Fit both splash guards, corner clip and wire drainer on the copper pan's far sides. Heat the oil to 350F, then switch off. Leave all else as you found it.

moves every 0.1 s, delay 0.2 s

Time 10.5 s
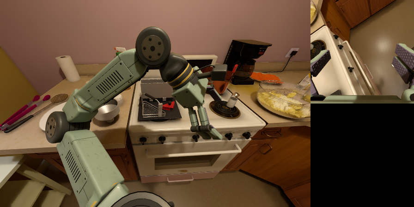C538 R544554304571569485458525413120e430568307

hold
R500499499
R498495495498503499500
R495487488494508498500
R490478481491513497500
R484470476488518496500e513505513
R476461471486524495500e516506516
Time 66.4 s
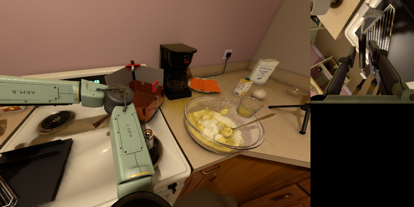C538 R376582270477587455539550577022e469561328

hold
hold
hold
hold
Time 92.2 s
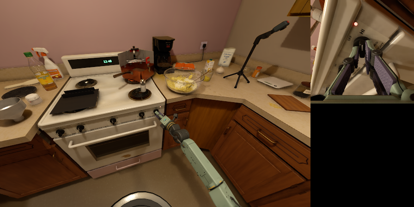C539 R506638385449513585548587515012e570636249

hold
hold
hold
hold
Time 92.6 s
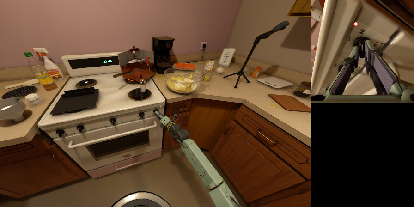C539 R506638385449513585548587515012e570636249

hold
hold
hold
hold
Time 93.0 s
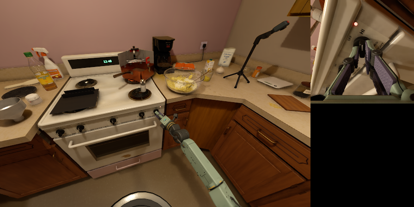C539 R506638385449513585548587515012e570636249

hold
hold
hold
hold
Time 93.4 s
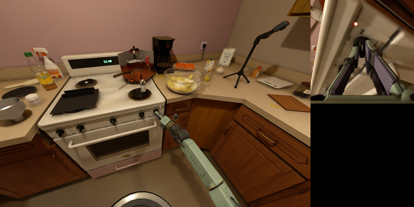C539 R506638385449513585548587515012e570636249

hold
hold
hold
hold
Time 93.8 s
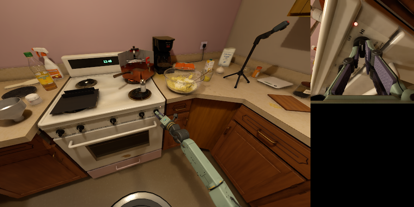C539 R506638385449513585548587515012e570636249

hold
hold
hold
hold
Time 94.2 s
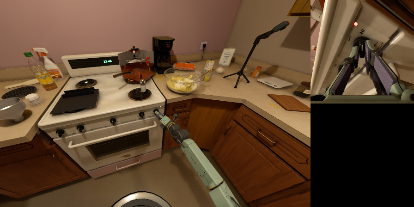C539 R506638385449513585548587515012e570636249

hold
hold
hold
hold
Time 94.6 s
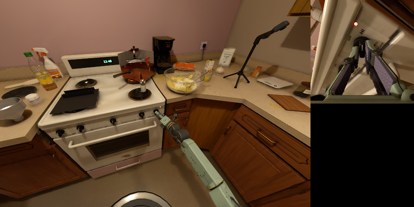C539 R506638385449513585548587515012e570636249

hold
hold
hold
hold
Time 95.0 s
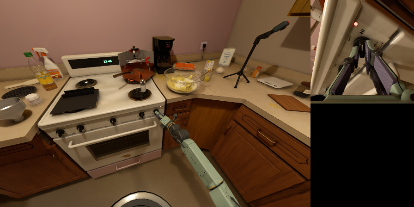C539 R506638385449513585548587515012e570636249

hold
hold
hold
hold
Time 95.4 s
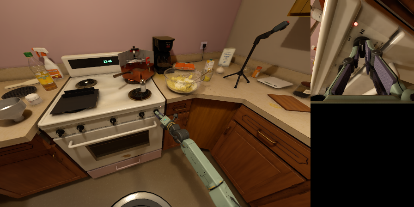C539 R506638385449513585548587515012e570636249

hold
hold
hold
hold
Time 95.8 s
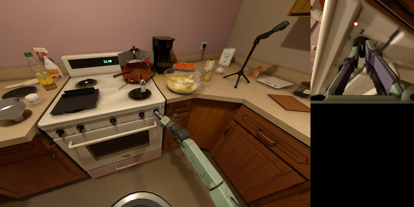C539 R506638385449513585548587515012e570636249

hold
hold
hold
hold
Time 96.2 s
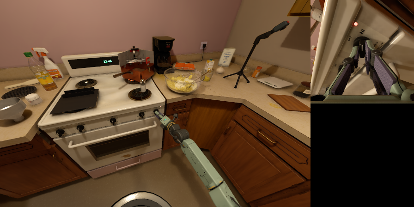C539 R506638385449513585548587515012e570636249

hold
hold
hold
hold
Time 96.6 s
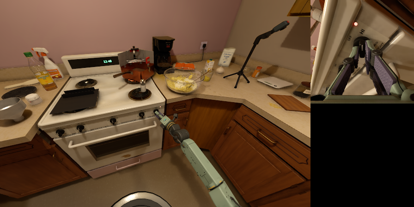C539 R506638385449513585548587515012e570636249

hold
hold
hold
hold
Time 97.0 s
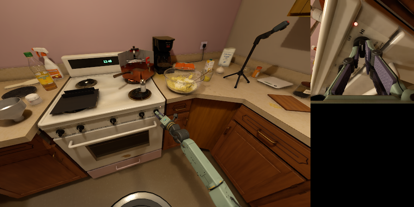C539 R506638385449513585548587515012e570636249

hold
hold
hold
hold
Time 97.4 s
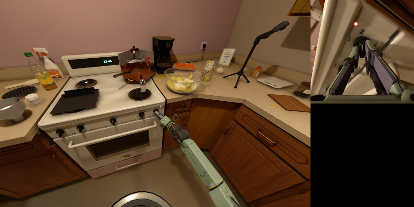C539 R506638385449513585548587515012e570636249

hold
hold
hold
hold
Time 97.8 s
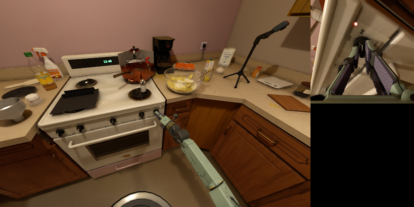C539 R506638385449513585548587515012e570636249

hold
hold
hold
hold
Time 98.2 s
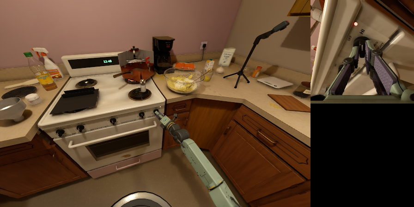C539 R506638385449513585548587515012e570636249

hold
hold
hold
hold
